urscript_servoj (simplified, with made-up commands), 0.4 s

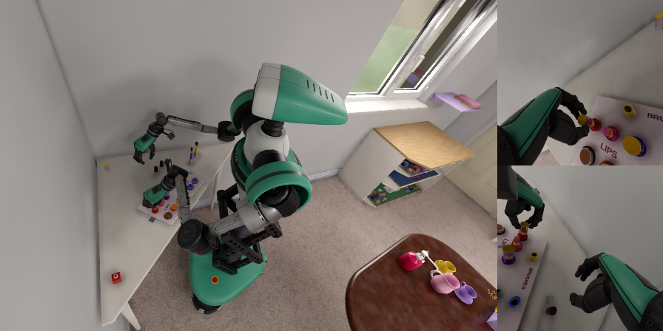R joints 9 32 -1 101 53 -74 -33, 471 -273 143, 0 1 -100, 77 64 0, 32, tips 15 23 124, 23 70 125, 6 70 126, -10 40 66, -22 39 59. L joints 52 10 -90 89 14 -92 103, 417 -52 79, 1 1 -100, -94 -33 -1, 17, tips 15 -29 124, 24 -62 125, 6 -60 125, -10 -42 59, -22 -41 53. Torso joints 355. Base. Camera 292 571 1019, -28 -66 -70, -96 16 23
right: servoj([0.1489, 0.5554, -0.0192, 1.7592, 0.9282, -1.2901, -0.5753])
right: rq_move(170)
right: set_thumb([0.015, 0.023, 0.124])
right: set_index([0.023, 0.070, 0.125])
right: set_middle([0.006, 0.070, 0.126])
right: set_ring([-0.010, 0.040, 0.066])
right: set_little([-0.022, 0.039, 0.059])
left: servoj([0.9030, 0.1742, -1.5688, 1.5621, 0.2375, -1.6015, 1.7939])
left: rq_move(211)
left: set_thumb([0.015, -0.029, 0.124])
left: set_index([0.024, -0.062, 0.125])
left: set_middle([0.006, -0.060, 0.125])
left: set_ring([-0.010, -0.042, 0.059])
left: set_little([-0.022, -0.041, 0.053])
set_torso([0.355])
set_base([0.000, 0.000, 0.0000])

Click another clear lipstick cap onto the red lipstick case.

right: rq_move(171)
left: servoj([0.9029, 0.1748, -1.5692, 1.5619, 0.2366, -1.6005, 1.7941])
left: rq_move(192)
left: set_thumb([0.015, -0.025, 0.124])
left: set_index([0.024, -0.065, 0.125])
left: set_middle([0.006, -0.064, 0.125])
left: set_little([-0.021, -0.041, 0.053])
set_base([0.000, 0.000, -0.0001])
